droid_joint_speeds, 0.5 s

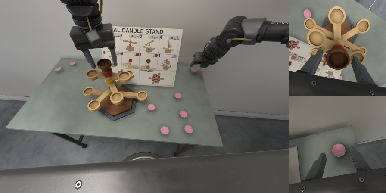R joints 107 43 -122 96 -54 -16 -31, 654 -362 809, 49 -7 -87, -14 -99 0, 55. L joints 145 12 -129 111 -48 42 -167, 460 122 1001, 0 0 -100, -11 99 0, 68. Torso joints 584. Base. Head -4 55. Camera 122 -5 1268, 57 -3 -82, -6 -100 0

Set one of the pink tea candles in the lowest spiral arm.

[-0.15, -0.05, -0.01, -0.15, 0.13, -0.03, -0.09, 0.50, 0.00, 0.00, 0.00, 0.00, 0.00, 0.00, 0.00, 0.38, 0.000, 0.000, 0.000, 0.000, 0.00, 0.00]
